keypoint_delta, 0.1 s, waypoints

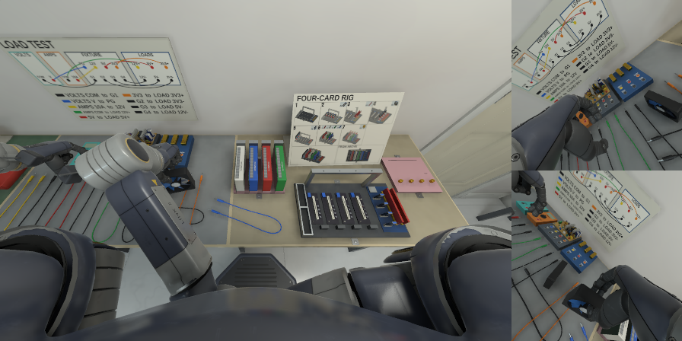R -247 414 253, 0 100 0, -25 0 97, 20, tips 15 29 124, 23 63 125, 6 63 125, -10 42 56, -22 41 51. L -526 437 285, 0 100 0, 0 0 -100, 37, tips 15 -21 124, 24 -73 125, 7 -73 125, -10 -40 66, -22 -39 60. Base. Head 0 57. Camera 646, 0 84 54, 100 0 0

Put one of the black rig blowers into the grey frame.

R499501500497499514504499486t501521493i498488496m500489495r500500500l501500500 L500500500499500495500500504t500500500i500500500m500500500r500499500l500500500 B504438500 E499500
